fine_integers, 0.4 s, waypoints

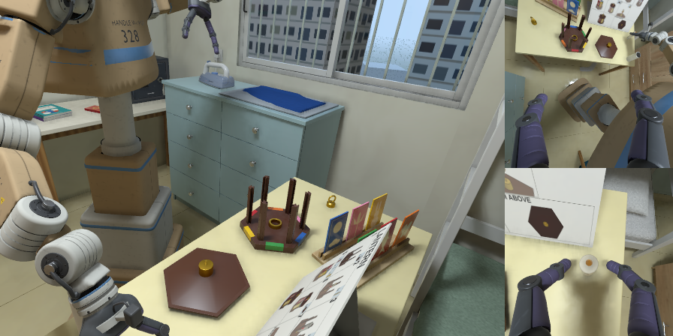R 309 -666 77, 54 -31 -78, -50 -87 0, 55, tips 0 -36 146, 0 35 146. L 263 99 521, 14 -47 -87, -55 -77 33, 126, tips 0 75 146, 0 -74 147. Base. Camera 437 -918 597, 2 89 -45, 100 2 7
30885,-66627,7662,27187,-7220,9462,5471,0,-3585,14614,0,3546,14642,26307,9949,52122,25799,-7255,3743,12610,0,7457,14601,0,-7408,14653,0,0,0

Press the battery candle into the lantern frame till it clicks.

30885,-66627,7662,27271,-7252,9343,4372,0,-2993,14618,0,3046,14642,26260,9989,52194,25787,-7258,3759,12610,0,7458,14600,0,-7410,14652,49,55,0
